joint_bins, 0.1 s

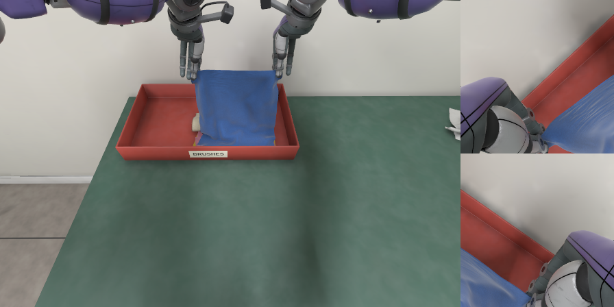R joints 128 27 -115 74 92 -60 48, 623 -125 250, -21 0 -98, 98 1 -21, 0, tips 14 43 125, 22 49 125, 8 50 126, -13 47 122. L joints 125 19 -112 70 83 -70 50, 621 99 241, -22 17 -96, -97 -1 22, 0, tips 16 -47 124, 23 -54 127, 5 -43 124, -13 -47 122. Torso joints 472. Base. Head 0 54. Camera 140 0 551, 59 0 -81, 0 -100 0

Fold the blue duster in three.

125 126 129 122 130 128 124 0 128 128 128 128 128 128 128 128 128 128 128 128 125 125 129 121 130 128 123 0 128 128 128 128 128 128 128 128 128 128 128 128 128 128 128 128 128 128
